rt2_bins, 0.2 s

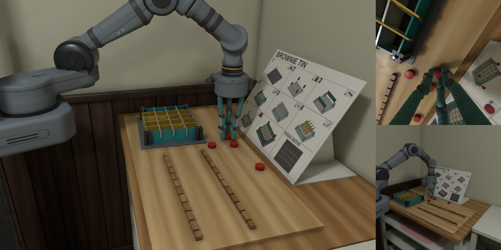R 601 -171 28, -1 0 -100, 61 79 0, 25. Base. Camera -9 -873 470, 50 77 -41, 84 -54 0

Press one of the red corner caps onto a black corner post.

0 128 128 132 128 128 128 225 128 128 128
